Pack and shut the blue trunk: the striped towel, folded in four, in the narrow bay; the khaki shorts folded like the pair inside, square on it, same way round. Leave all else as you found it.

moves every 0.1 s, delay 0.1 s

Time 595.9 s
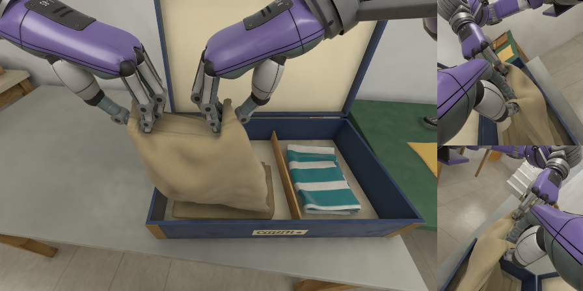C548 R503541296486599504401486500003t516542623i522559625m504560624r487555622e601522280 L473541295514599503401514501001t516459623i521443625m504443625r487448621e383519260 E500548

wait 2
R501506499 L501506499
R502512498499500500500 L502512499
R502514498 L502514499499500500500
R501513498 L501513498
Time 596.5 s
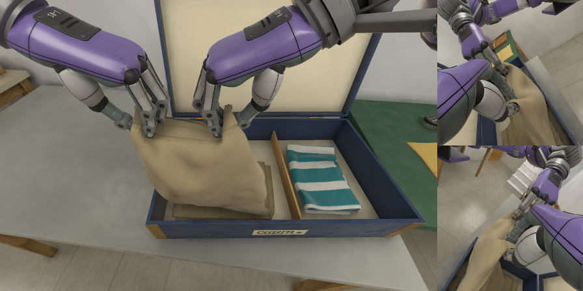C548 R503544295486599503401486500003t516542623i522559625m504560624r487555622e602523279 L473544295514599503401514501001t516459623i521443625m504443625r487448621e383520260 E500548

R501513498 L501513498
R502513499499500500500 L502513498499500500500
R502513499 L502513499
R502514498 L502514499
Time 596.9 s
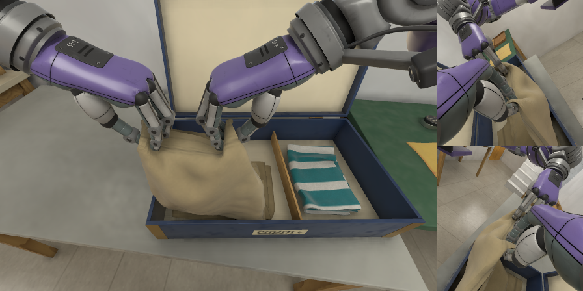C548 R504551294486599502401486500003t516542623i522559625m504560624r487555622e603527278 L474551294514599502401514501001t516459623i521443625m504443625r487448621e382523260 E500548

R502514498499500500500 L501514498
R502513498 L501513498
R502513499e502503497 L502513499499500500500
R502514499e502503497 L502514498
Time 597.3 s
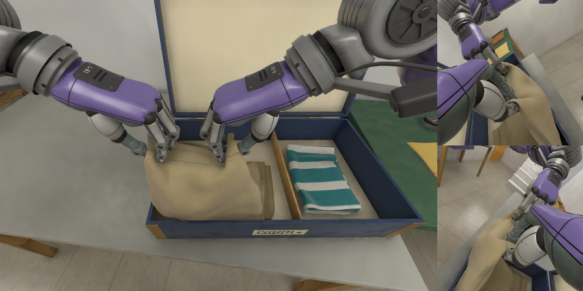C548 R504556294486599501401486500003t516542623i522559625m504560624r487555622e604530277 L475556294514599501401514501001t516459623i521443625m504443625r487448621e382525259 E500548

R502513498499499500500e503505497 L502514498
R502512498 L501512499
R501508499 L501507499499500500500
hold
